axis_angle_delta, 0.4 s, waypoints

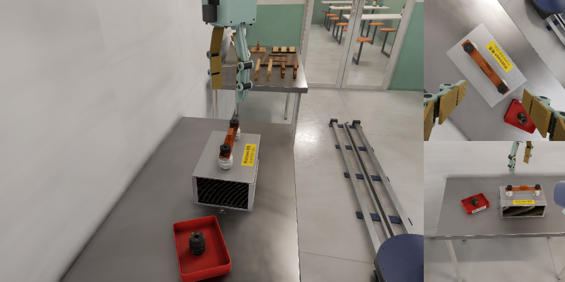R 896 214 347, 0 0 -100, -69 73 0, 110. Camera 771 916 599, 21 -84 -51, -97 -22 -3

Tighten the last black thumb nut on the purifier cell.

done
